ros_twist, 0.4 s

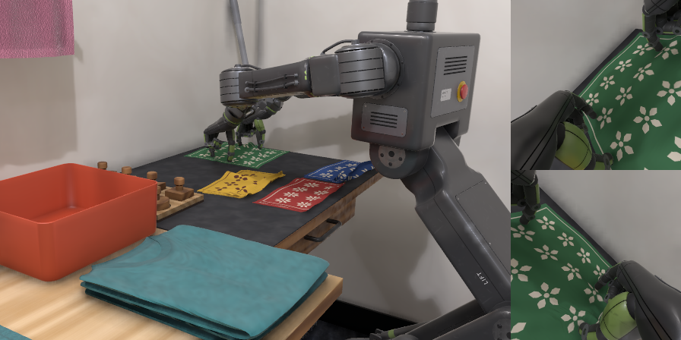R 690 -187 776, 3 2 -100, 93 36 4, 38, tips 15 10 124, 15 82 125, 7 44 74, -10 40 66, -21 39 60. L 645 -1 776, 3 0 -100, -100 0 -3, 39, tips 15 -9 124, 15 -84 125, 7 -44 75, -10 -40 66, -21 -39 60. Base. Camera -536 1182 1201, 63 -72 -27, -75 -66 2

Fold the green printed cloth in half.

right_twist: {linear: {x: -0.002, y: 0.001, z: 0.003}, angular: {x: 0.00, y: 0.00, z: 0.00}}
right_gripper: {position: 0.025}
right_thumb: {thumb_x: 0.000, thumb_y: 0.010, thumb_z: 0.000}
right_index: {index_x: 0.002, index_y: -0.020, index_z: 0.000}
right_middle: {middle_x: 0.000, middle_y: 0.000, middle_z: 0.000}
right_ring: {ring_x: 0.000, ring_y: 0.000, ring_z: 0.000}
right_little: {little_x: 0.000, little_y: 0.000, little_z: 0.000}
left_twist: {linear: {x: -0.002, y: 0.000, z: 0.003}, angular: {x: 0.00, y: 0.00, z: 0.00}}
left_gripper: {position: 0.028}
left_thumb: {thumb_x: 0.001, thumb_y: -0.002, thumb_z: -0.001}
left_index: {index_x: 0.000, index_y: 0.038, index_z: 0.000}
left_middle: {middle_x: 0.000, middle_y: 0.000, middle_z: 0.000}
left_ring: {ring_x: 0.000, ring_y: 0.000, ring_z: 0.000}
left_little: {little_x: 0.000, little_y: 0.000, little_z: 0.000}
cmd_vel: {linear: {x: 0.000, y: 0.000}, angular: {z: 0.000}}
